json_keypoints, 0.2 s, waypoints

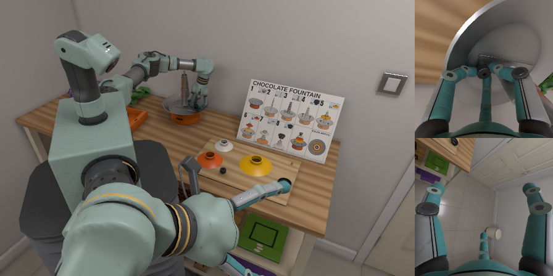R 258 -403 447, 80 19 -57, 46 -81 36, 142, tips 0 -82 147, 71 41 147, -71 41 147. L 461 599 91, -19 17 -97, -98 -12 17, 19, tips 0 18 146, 9 -16 145, -15 -1 145. Camera 103 -636 820, 26 76 -59, 95 -32 0
{"right": {"points": [162.7, -426.6, 515.5, 221.2, -337.5, 417.4, 295.5, -469.0, 476.2], "thumb": [0.0, -81.8, 146.7], "index": [70.7, 40.7, 146.7], "middle": [-70.7, 40.7, 146.7]}, "left": {"points": [484.2, 578.2, 206.9, 442.4, 596.3, 94.2, 480.2, 601.0, 87.6], "thumb": [0.0, 18.0, 146.0], "index": [9.3, -16.0, 144.6], "middle": [-15.5, -1.1, 144.6]}}

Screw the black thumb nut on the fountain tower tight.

{"right": {"points": [162.0, -426.7, 515.1, 221.3, -338.1, 417.1, 294.4, -470.3, 475.7]}, "left": {"points": [485.2, 576.9, 208.4, 450.8, 598.7, 94.9, 473.1, 596.9, 90.1], "thumb": [0.0, -1.5, 135.5], "index": [-2.6, 15.0, 129.5], "middle": [10.6, -3.4, 131.9]}}
